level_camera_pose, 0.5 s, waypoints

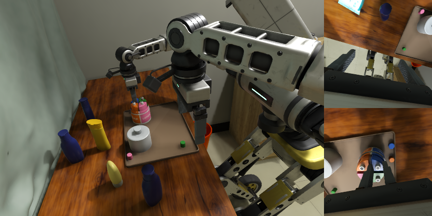R -182 467 776, 0 100 0, -27 0 96, 24. L 37 303 367, 0 100 0, -23 0 97, 110. Base. Camera 585, -6 57 82, 99 11 0
R455617444500600500473500596024 L509576342500600500477500597110 B500500500

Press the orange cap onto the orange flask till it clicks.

R456612449500600500444500583024
